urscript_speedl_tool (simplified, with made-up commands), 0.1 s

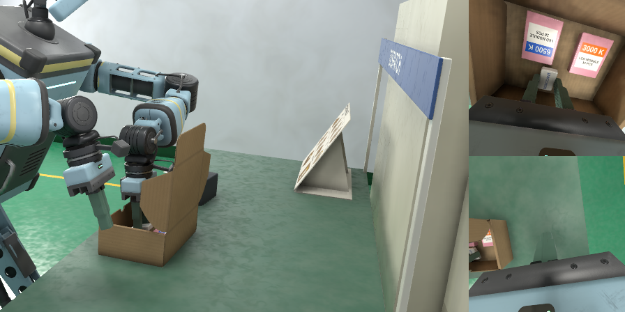R -208 400 1012, 34 94 -5, -16 0 -99, 0. L -184 514 1317, 8 100 -2, -24 0 -97, 30. Base. Camera 552, 2 24 97, 100 -9 0

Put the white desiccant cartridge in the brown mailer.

right: speedl(in_tool([0.000, 0.000, 0.000, 0.00, 0.00, 0.00]), a=5)
right: rq_move(249)
left: speedl(in_tool([-0.003, -0.002, 0.014, 0.00, 0.00, 0.00]), a=5)
left: rq_move(161)
set_base([0.000, 0.000, 0.00])
